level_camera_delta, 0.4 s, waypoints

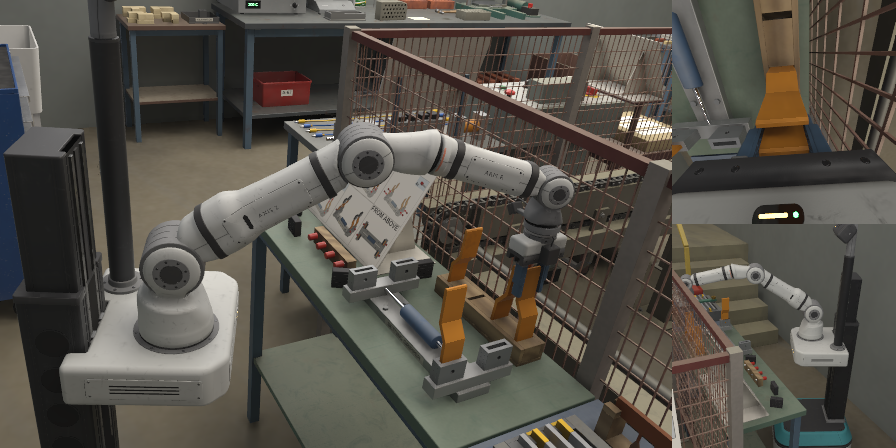R 456 680 1089, 2 100 -4, 89 0 46, 45. Base. Camera 1657, 4 46 89, 100 -9 0

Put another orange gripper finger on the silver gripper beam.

R497447487500500500490 B500500500
